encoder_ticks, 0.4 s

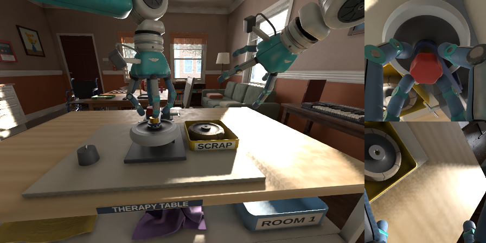R joints 70 74 -63 123 -132 56 -28, 547 -235 209, 76 23 -60, 29 -96 0, 126, tips 0 -82 118, 82 0 118, 0 82 118, -81 0 118. L joints 95 22 -77 69 -83 89 167, 500 17 142, -2 0 -100, -20 98 0, 41, tips 0 28 123, 27 0 123, 0 -27 123, -27 0 123. Torso joints 459. Camera 169 -12 233, 93 -12 -35, -13 -99 0
2841,2888,1330,3443,540,2680,1735,126,0,-82,118,82,0,118,0,82,118,-81,0,118,3124,2303,1176,2836,1101,3058,3950,41,0,28,123,27,0,123,0,-27,123,-27,0,123,459

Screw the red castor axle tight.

2841,2888,1330,3443,541,2680,1735,126,0,-82,118,82,0,118,0,82,117,-81,0,118,3123,2301,1178,2834,1099,3061,3871,31,0,22,123,22,0,123,0,-23,123,-23,0,123,459
